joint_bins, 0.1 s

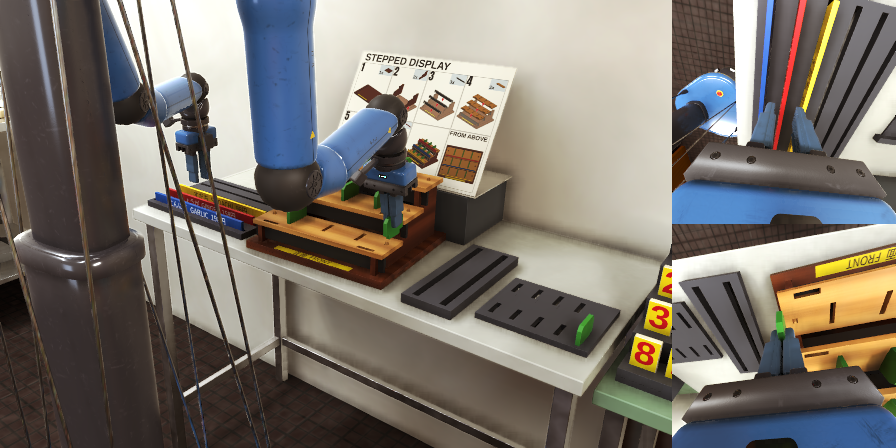R joints 2 -5 107 -1 -93 5, 443 -232 136, 17 -3 -99, 12 99 -1, 7. L joints 16 21 69 0 -90 -117, 542 351 102, 0 0 -100, 98 -18 0, 27. Torso joints 845. Base. Camera -677 -716 636, 81 44 -39, 48 -88 0

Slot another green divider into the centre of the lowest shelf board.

114 131 127 126 126 141 0 128 128 128 128 128 128 72 128 128 128 128
